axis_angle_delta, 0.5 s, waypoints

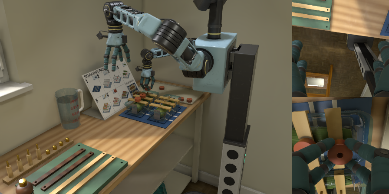R 499 -209 128, 0 -1 -100, -16 -99 1, 13, tips 19 -15 129, 19 14 129, -19 15 130, -19 -15 129. L 385 340 465, 0 0 -100, 0 -100 0, 112, tips 19 66 131, 19 -66 131, -19 -66 131, -19 66 131. Base. Camera -217 1338 824, 39 -83 -41, -91 -42 -2

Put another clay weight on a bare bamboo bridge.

right position: -0.1 0.9 0.2; rotation: 0.03 -0.01 1.00 3.5; gripper: 0.0; thumb: -0.1 1.4 -0.5; index: 0.2 -2.0 -1.0; middle: 0.2 -2.5 -1.3; ring: 0.2 2.3 -1.1
left position: 0.0 0.0 0.0; rotation: 0.82 -0.57 0.00 0.1
base: 0.0 0.0 0.0
